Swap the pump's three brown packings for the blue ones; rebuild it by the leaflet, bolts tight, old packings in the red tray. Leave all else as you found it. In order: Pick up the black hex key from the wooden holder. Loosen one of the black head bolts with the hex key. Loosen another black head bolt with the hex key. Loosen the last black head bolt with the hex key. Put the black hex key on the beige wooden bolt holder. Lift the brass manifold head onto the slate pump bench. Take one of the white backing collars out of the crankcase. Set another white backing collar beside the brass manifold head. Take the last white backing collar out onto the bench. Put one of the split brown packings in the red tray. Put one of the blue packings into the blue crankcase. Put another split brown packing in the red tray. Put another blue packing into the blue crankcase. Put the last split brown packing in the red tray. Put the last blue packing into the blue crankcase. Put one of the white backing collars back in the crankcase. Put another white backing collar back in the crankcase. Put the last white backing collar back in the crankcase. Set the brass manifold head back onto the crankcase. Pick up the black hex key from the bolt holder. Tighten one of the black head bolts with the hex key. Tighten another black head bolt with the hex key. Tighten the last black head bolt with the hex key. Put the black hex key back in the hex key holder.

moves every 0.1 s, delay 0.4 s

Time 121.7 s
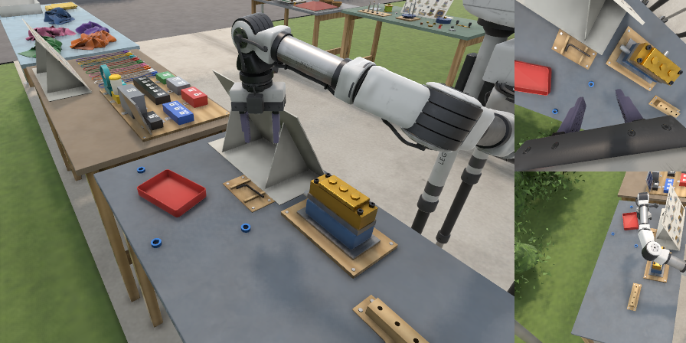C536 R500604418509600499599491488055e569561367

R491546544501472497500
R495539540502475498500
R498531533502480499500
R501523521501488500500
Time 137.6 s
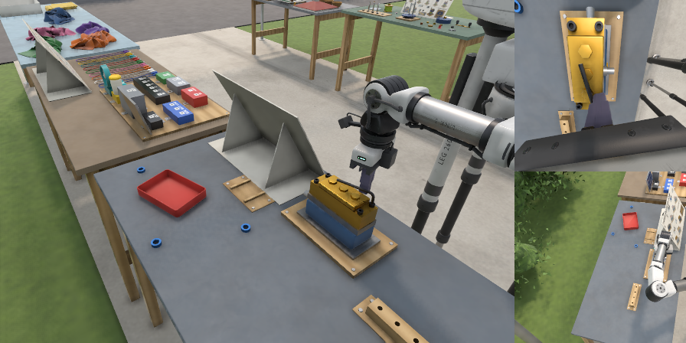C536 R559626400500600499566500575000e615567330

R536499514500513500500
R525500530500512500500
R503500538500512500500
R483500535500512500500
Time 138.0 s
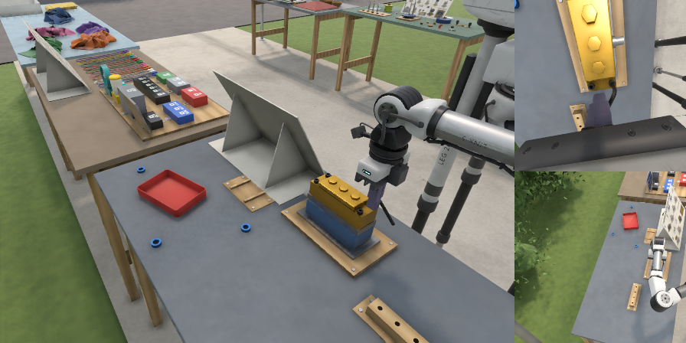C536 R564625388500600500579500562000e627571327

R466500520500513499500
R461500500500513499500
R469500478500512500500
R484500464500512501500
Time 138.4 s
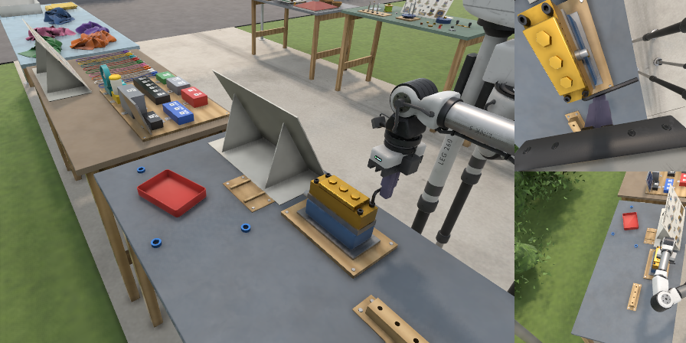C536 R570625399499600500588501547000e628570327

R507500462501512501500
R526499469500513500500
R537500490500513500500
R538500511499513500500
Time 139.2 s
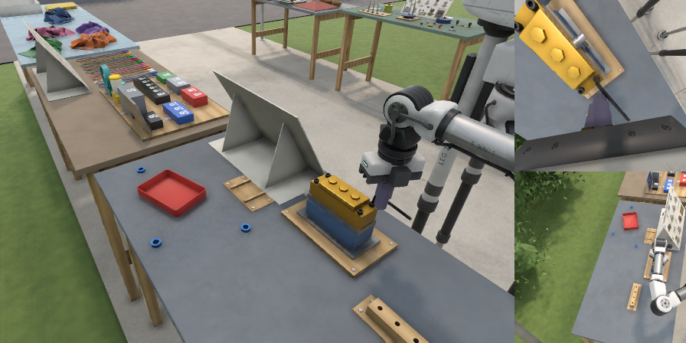C536 R567625388499600501599501514000e630577325

R462499500500512500500
R466500480500512500500
R484500465500512500500
R504500460501513501500
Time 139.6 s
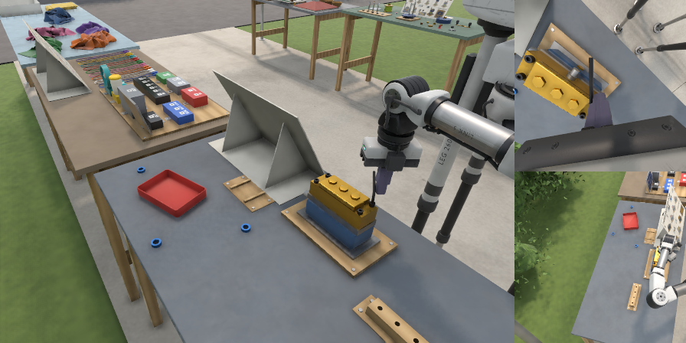C536 R567625402500600500600500496000e620574327

R525499470500513501500
R537499487500513500500
R537500511499512500500
R527500528500512500500
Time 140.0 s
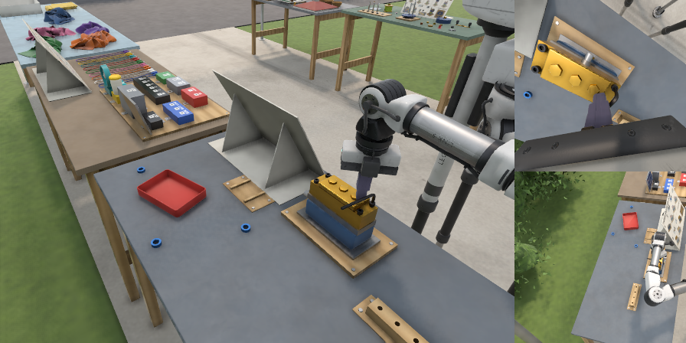C536 R557625393500600500598500479000e615577328

R507500538500513499500
R486500537500513499500
R468500522500512499500
R461500503500512500500
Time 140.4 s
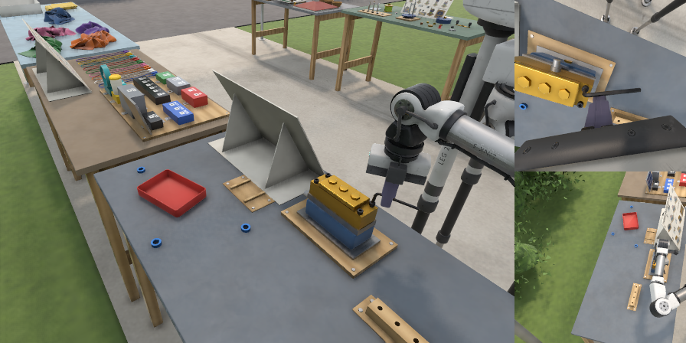C536 R570625391499600500592501462000e630582324

R467500481501512500500
R481500466500513500500e517503494
R503500461500513501500e538501490
R523499467500513501500e551491491
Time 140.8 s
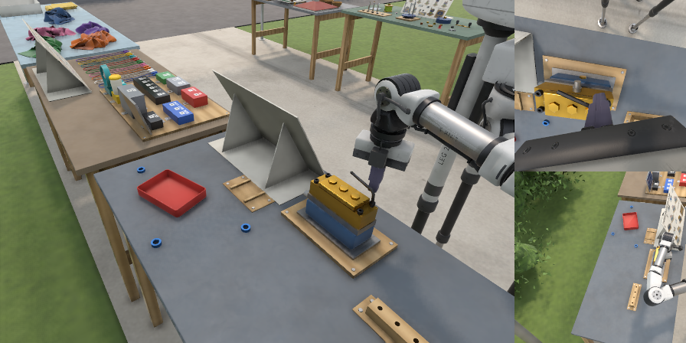C536 R563625402500600500584500446000e614579327

R537500487500512500500e545492494
R539499507500512500500e528495498
R527500528500513500500e497496502
R509500538500513500500
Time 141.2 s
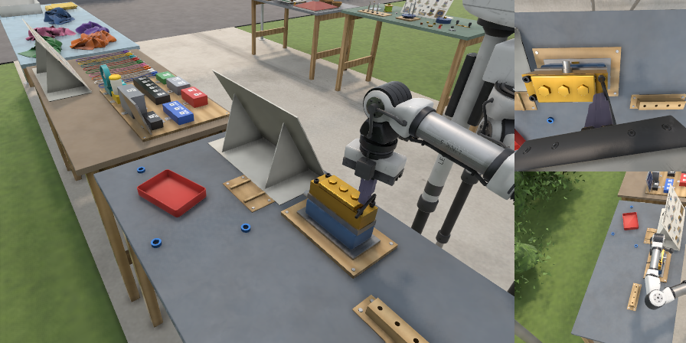C536 R559625390500600500573500432000e618581326

R486500537500512500500
R470500525500512499500
R462500504500512499500
R465500483500513500500
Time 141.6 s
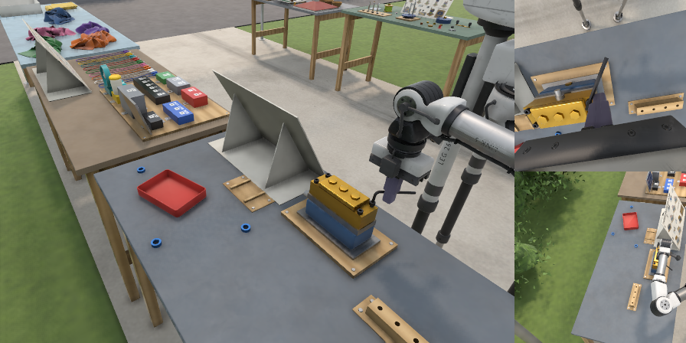C536 R572625394500600500560501420000e630579325

R481500466501513501500
R500500460500513501500e533512489
R522499468500512500500e548495490
R536499483500512500500e548491494
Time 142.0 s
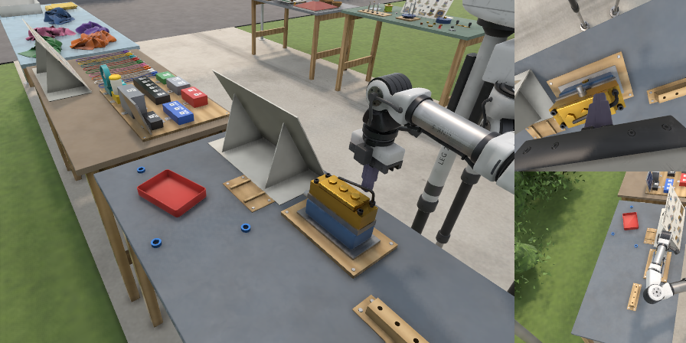C536 R560625401501600500545500411000e612576329

R538499504500511500500
R530500520500511500500
R516500529500510500500
R504500530500509500500
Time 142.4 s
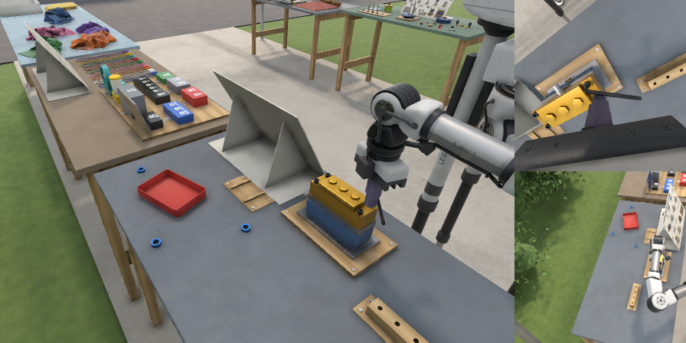C536 R562624388500600501528501404000e623580325

R494500526500507499500
R488500520500506499500
R483500513500505500500
R480500508500506500500
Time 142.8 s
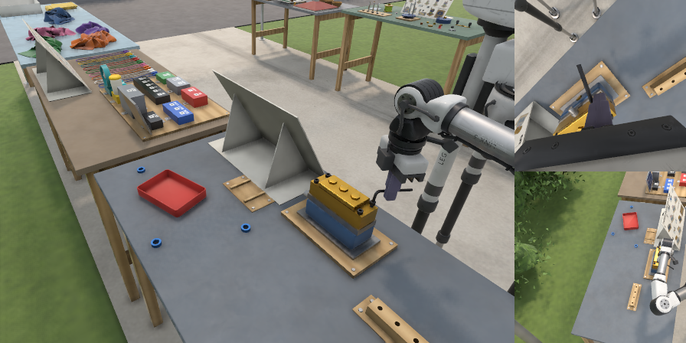C536 R572624396500600500514500401000e629578325

R479500503500506500500
R479500499500506500500
R480500493500505501500
R483500489500505501500
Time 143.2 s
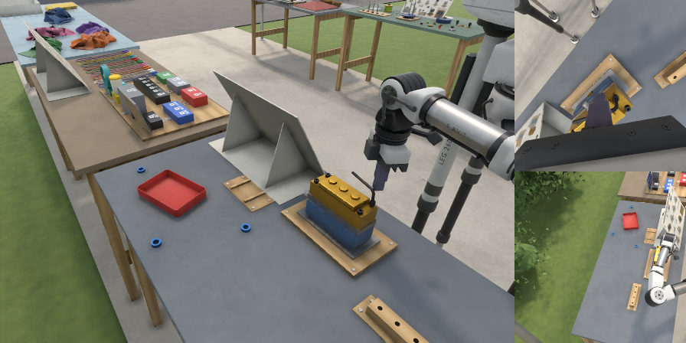C536 R567624403500600500505500400000e617576327

R488500488500504500500
R493500491500503500500
R497500495
hold
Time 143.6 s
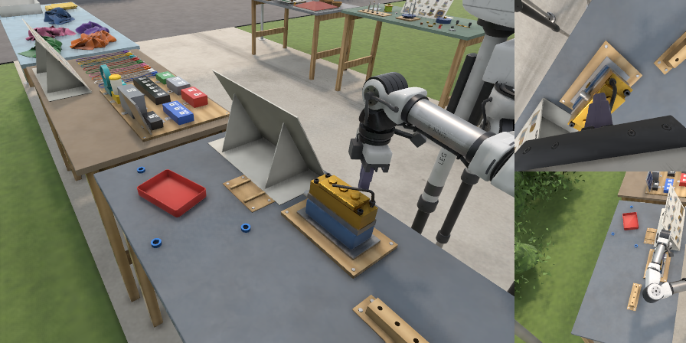C536 R559624402500600500497500400000e611576329

hold
hold
hold
R500494501
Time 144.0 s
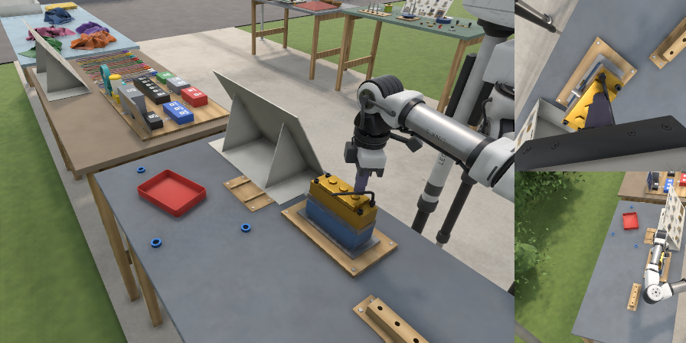C536 R556624399500600500493500400000e611578329

R501488502500500499532
R508486498500500496500e504488501
R514488492500500494500e511484501
R516493489499500493500e515482500
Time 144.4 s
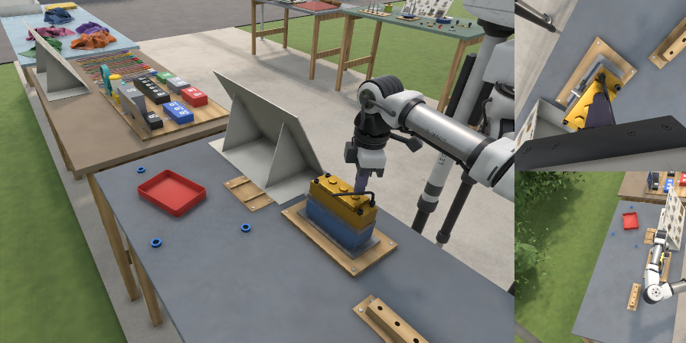C536 R556624399500600500494500400000e612578328

R513497491499500494500e512485501
R508500495500500496500e507491501
hold
hold
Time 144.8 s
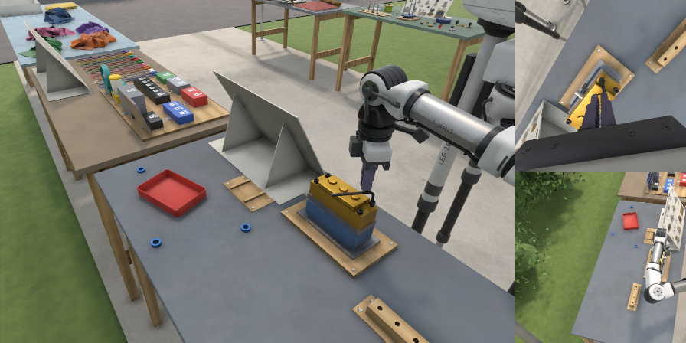C536 R560619397506600500494500400012e613574329

hold
hold
R500504500501499499500
R500508500
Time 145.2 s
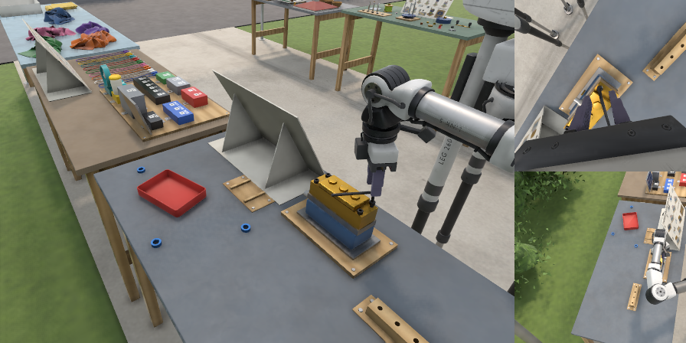C536 R563619395510599500494500400032e617570329

R499511500502498498500
R500510500502498498468
hold
R500502499
hold
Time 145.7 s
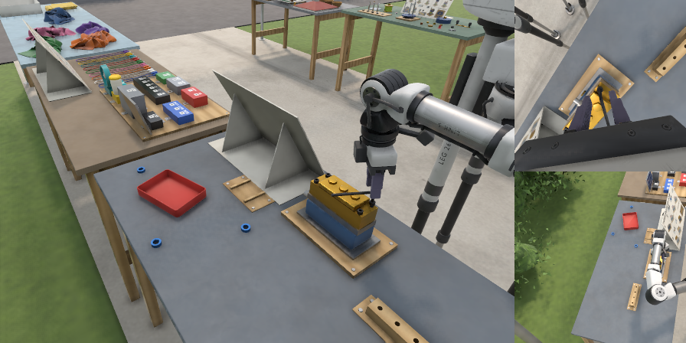C536 R563621395512599501495502400032e617571329

hold
R500500500
hold
R501499500499500504500
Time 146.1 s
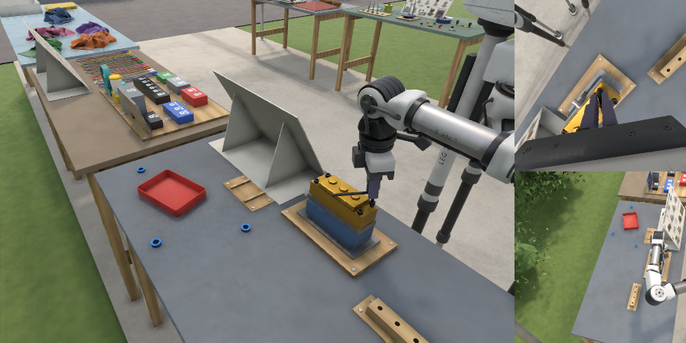C536 R563623395513599503496503400006e617573328

R501499501498500507500
R502498501498500509500
R501497500498500509500
R501492500499500506500
R499487502500499502500
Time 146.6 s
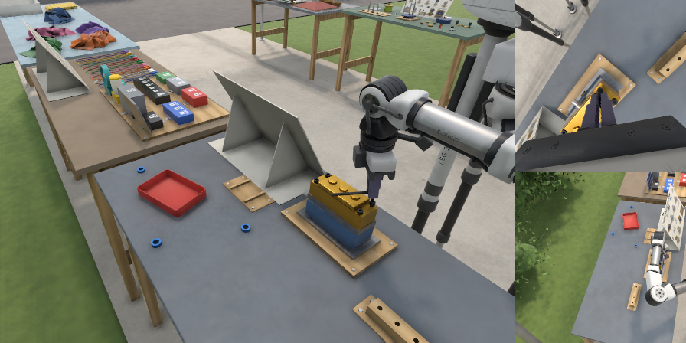C536 R563623395510599502496502400005e617573328

R491486512500492500500
R482489524500484500500
R473494536500476500500
R468498542500471500500e447486525
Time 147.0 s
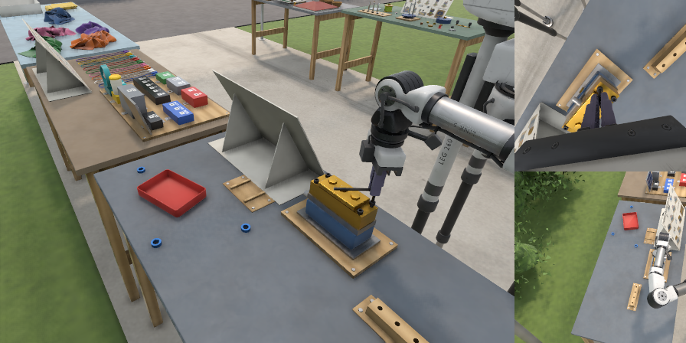C536 R564620395500600500496500400005e621572327

R466501544500469500500e444494527
R468502542500471501500e447505526
R475501533500477501500e461503522
R484501523501484501500e476501516
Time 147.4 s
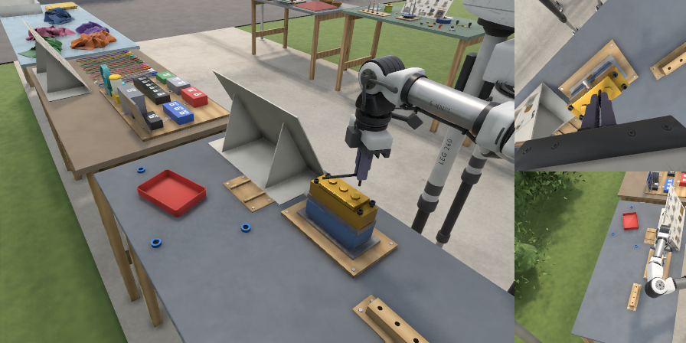C536 R555617406501600500521499402005e611564332

R492500511e490498508
R497500503500497500500
hold
R500500500500500500500
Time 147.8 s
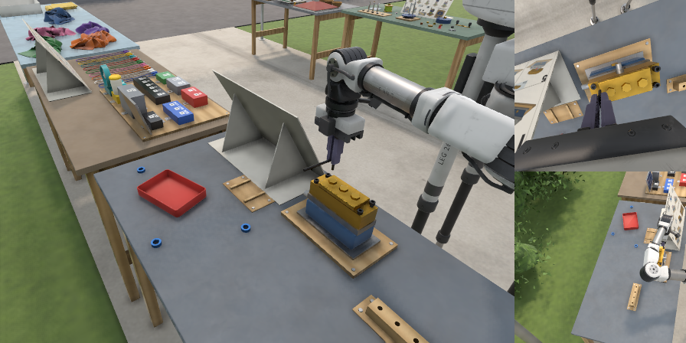C536 R544617421501600500555499416005e590564343

hold
hold
hold
R501503500496500505500
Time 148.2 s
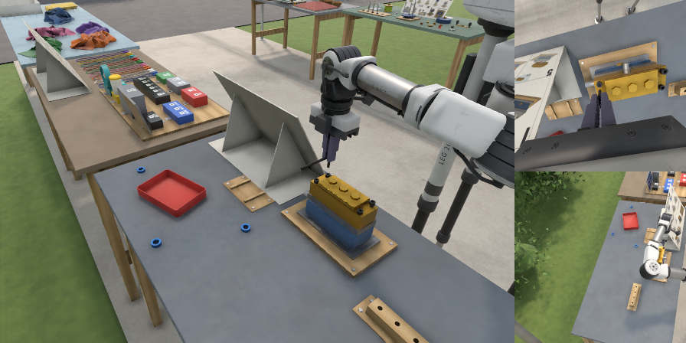C536 R542617423501600500559500419005e588563345

R503506502492500511500e497498503
R505510504487500517500e491499507
R506511505484500521500e483504512
R505510504485500519500e484498515
R504507503490500514500
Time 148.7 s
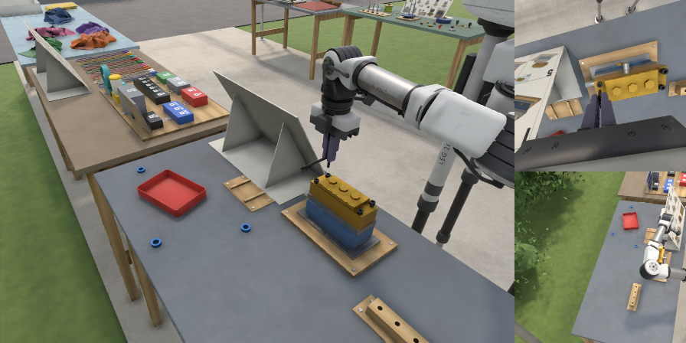C536 R543618423498600498559500419005e588562345

R502506501495500507500
R501505500498500503500
R501504501500500500500
R501502501502500497500
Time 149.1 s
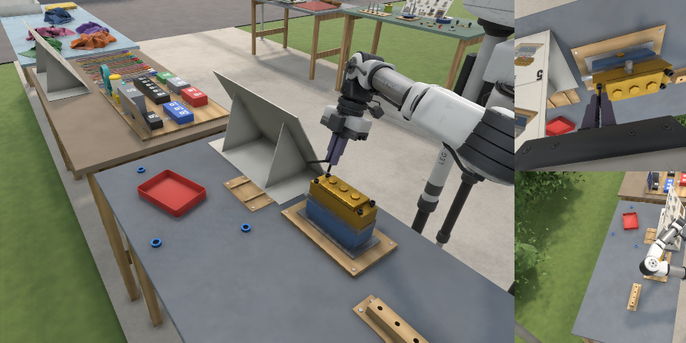C536 R545622424473594479559499419005e583562350

R499501500508500489500
R497501498514500480500
R496501497517500476500e508526481
R495502497517500477500e505524486
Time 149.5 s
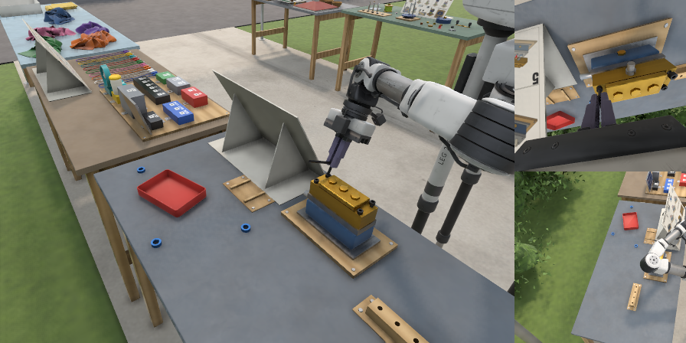C536 R545624425467591475559499419005e582561352

R497501498511500485500
R499501499
hold
hold
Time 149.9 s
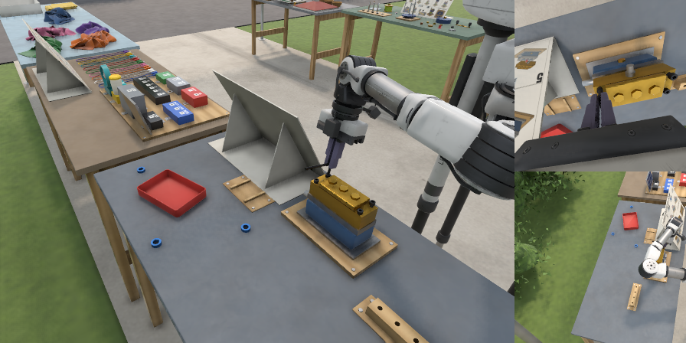C536 R544624424488599490559498419005e584568346

hold
R500500500500500500511
hold
hold
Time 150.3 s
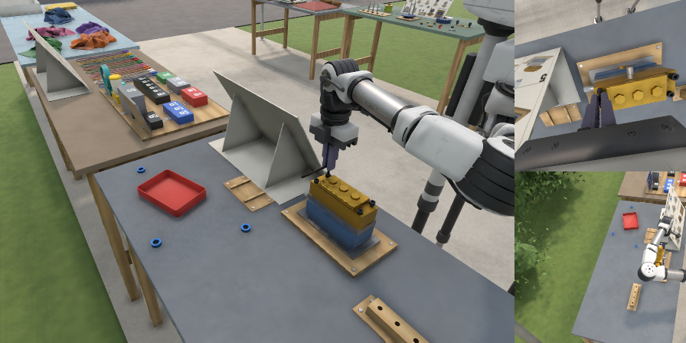C536 R543624424501600499559499419005e584572344

hold
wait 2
R502500502502500501500
R508500506504500503500
R512501510507500505484
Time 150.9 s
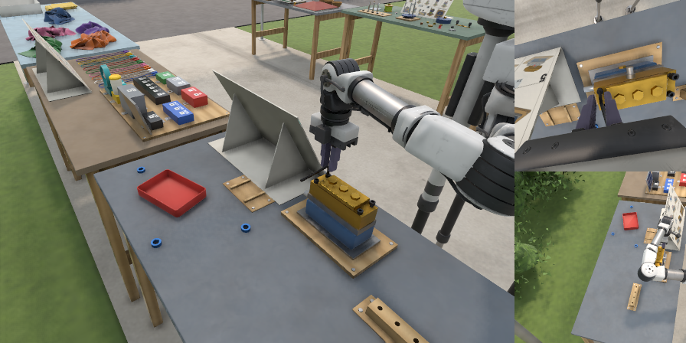C536 R543624423501600499559499419016e584572344

R513502513509500507500
R506503514511500508500
R495502516513500509500
R483500513512500508500
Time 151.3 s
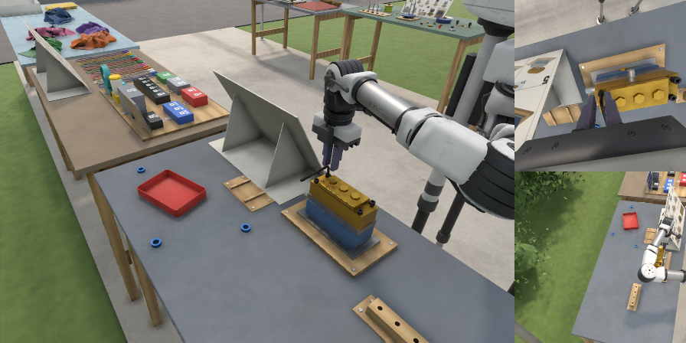C536 R545624425499600503559503419016e585573343

R474500505508500506500
R469500492504498502500
R468501480500495498500
R479500469497492495500
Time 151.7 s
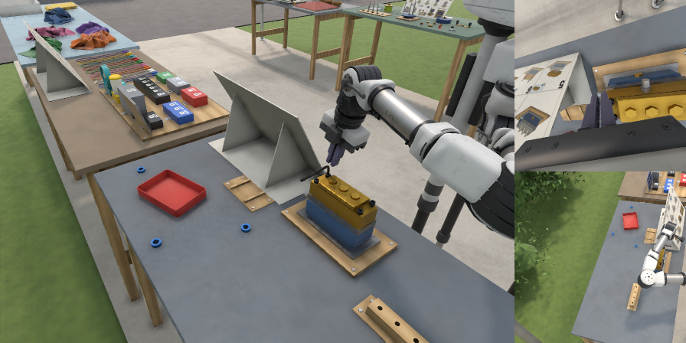C536 R546625431487597518557522421000e589579339

R498500460493490493500
R521499463491489492500
R541499477491488492500
R552500500494488494500
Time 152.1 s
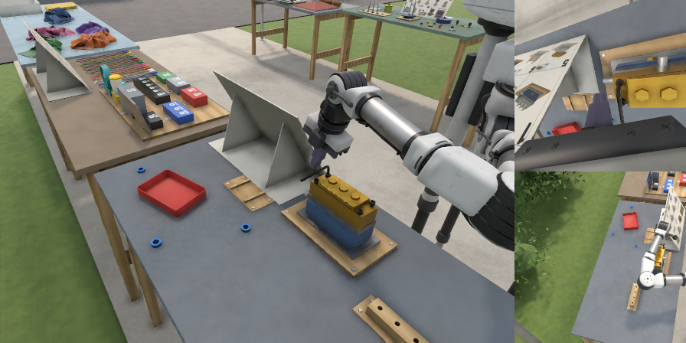C536 R534625426485596522560526425000e589583338

R555501522499488497500
R540501539504489501500
R516501551508490503500
R491500546509492504500
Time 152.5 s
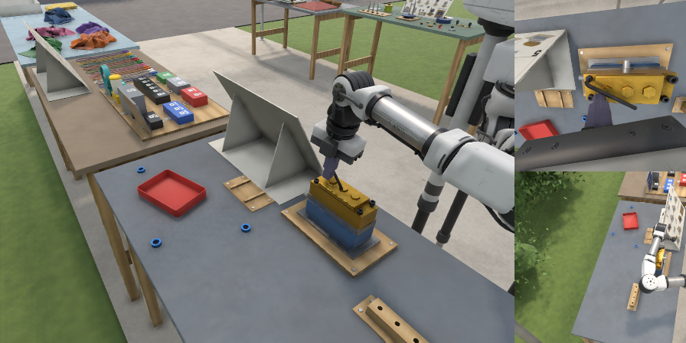C536 R544625415493599509574512433000e596578335

R474499527508493503500
R466498505507494503500
R465499490507494502500
R467499482505492501500
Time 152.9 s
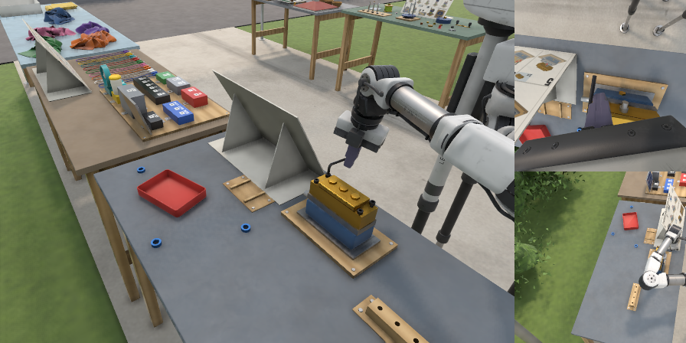C536 R556625431489598514582517446000e595573337

R469499477503490499500
R479499472498489496500
R494500465494489493500
R514500465491488491500
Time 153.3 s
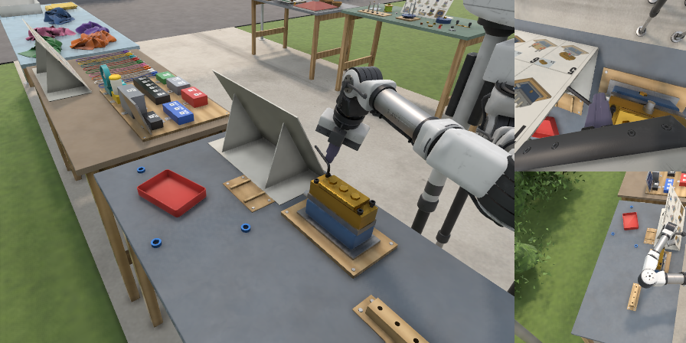C536 R544625432485596522586524455000e591576339

R532500474491487491500
R545500494493488494500
R550501517499488497500
R538501537504489501500
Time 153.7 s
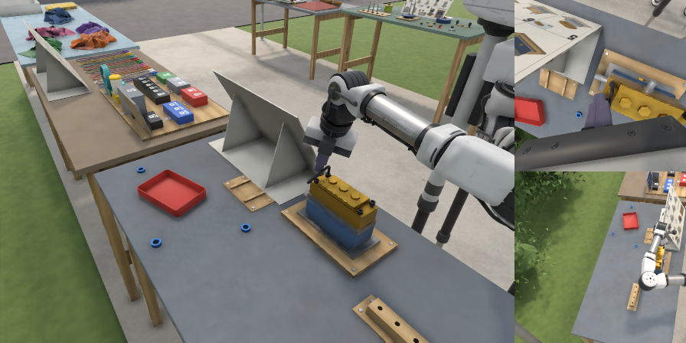C536 R537625420488598516593516468000e594576337

R515501551508490503500
R499500546507493503500
R496501526505496502500
R498500507502499501500
